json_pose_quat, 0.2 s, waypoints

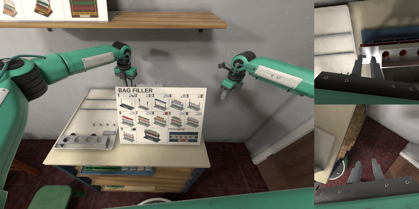R 616 -418 158, 1 0 -100, 53 -85 0, 27. L 741 111 167, 0 0 -100, -36 -93 0, 20. Base. Camera 137 -8 627, 69 -6 -72, -8 -100 0
{"right": {"position": [0.616, -0.418, 0.158], "rotation": [0.000, 0.961, 0.278, 0.004], "gripper": 0.027}, "left": {"position": [0.741, 0.111, 0.167], "rotation": [0.001, 0.983, -0.185, 0.001], "gripper": 0.020}, "base": [0.000, 0.000, 0.000]}

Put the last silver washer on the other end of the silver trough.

{"left": {"position": [0.741, 0.114, 0.164]}}
